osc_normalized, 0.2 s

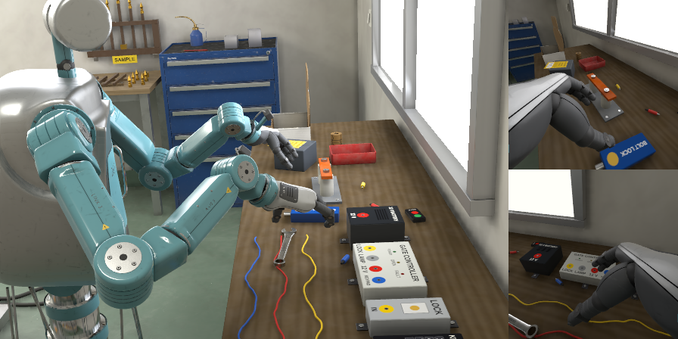R 520 -226 177, 21 58 -79, 94 -34 0, 92, tips 15 -7 125, 21 100 126, 4 101 125. L 599 213 160, 58 -22 -79, -35 -94 0, 72, tips 15 -3 124, 21 -90 125, 4 -91 125. Base. Camera 236 -1435 713, 15 93 -32, 98 -18 -6

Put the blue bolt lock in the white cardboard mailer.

[0.000, 0.000, 0.000, 0.000, 0.000, 0.000, -0.92, 0.000, 0.000, 0.000, 0.000, 0.000, 0.000, 0.000, 0.000, 0.000, 0.000, 0.000, 0.000, 0.000, 0.000, 0.000, -0.51, 0.000, 0.000, 0.000, 0.000, 0.000, 0.000, 0.000, 0.000, 0.000, -0.028, -0.190, -0.002]
